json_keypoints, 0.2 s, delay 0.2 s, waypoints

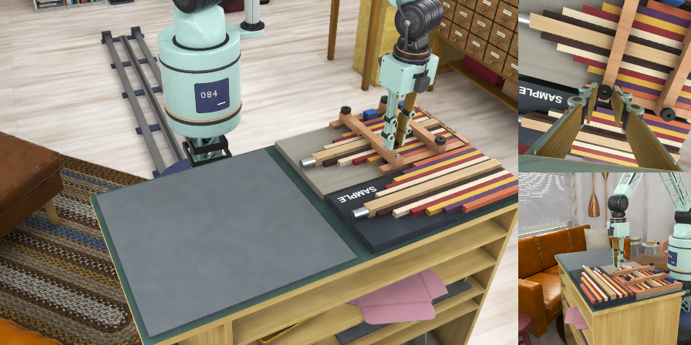R 750 327 115, 0 -1 -100, -20 98 -1, 28. Camera 1735 -456 927, -74 29 -61, 37 93 0
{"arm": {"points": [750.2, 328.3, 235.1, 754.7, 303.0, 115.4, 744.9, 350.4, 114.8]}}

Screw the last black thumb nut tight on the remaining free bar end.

{"arm": {"points": [750.6, 328.5, 234.7, 754.4, 308.7, 114.7, 746.2, 348.1, 114.7]}}
